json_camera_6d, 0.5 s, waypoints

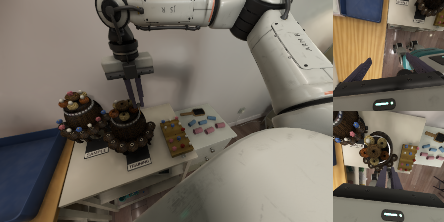R -105 -28 419, 1 71 70, 95 -23 22, 14. L -333 161 -36, 0 71 71, 83 -39 39, 128. Base. Head -34 45. Camera 600, 0 -71 -71
{"right": {"position": [-0.105, -0.028, 0.419], "rotation": [-0.321, -0.663, 0.676, 0.947, -0.230, 0.224], "gripper": 0.014}, "left": {"position": [-0.333, 0.161, -0.036], "rotation": [-0.558, -0.588, 0.586, 0.830, -0.395, 0.395], "gripper": 0.128}, "base": [0.000, 0.000, 0.000], "head": [-0.593, 0.786]}

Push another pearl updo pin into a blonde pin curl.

{"right": {"position": [-0.167, -0.042, 0.392], "rotation": [-0.321, -0.670, 0.670, 0.947, -0.227, 0.227], "gripper": 0.000}, "left": {"position": [-0.333, 0.161, -0.036], "rotation": [-0.558, -0.587, 0.586, 0.830, -0.396, 0.394], "gripper": 0.128}, "base": [0.000, 0.000, 0.000], "head": [-0.593, 0.787]}
